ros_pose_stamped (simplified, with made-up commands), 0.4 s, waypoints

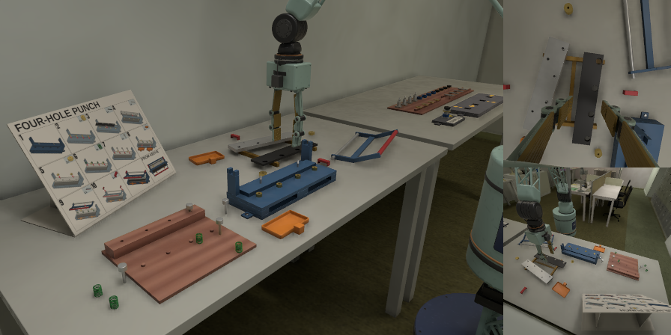R 242 -690 73, 1 1 -100, 3 100 1, 74. Base. Camera 1211 102 486, -66 -65 -39, -70 71 0
pose: {position: {x: 0.2423, y: -0.6896, z: 0.0732}, orientation: {x: 0.015, y: 1.000, z: 0.004, w: 0.006}}
gripper: {position: 0.0740}
base: {forward: 0.0000, left: 0.0000, turn_left: 0.000}

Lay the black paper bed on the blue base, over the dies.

pose: {position: {x: 0.2428, y: -0.6894, z: 0.0423}, orientation: {x: 0.016, y: 1.000, z: 0.002, w: 0.002}}
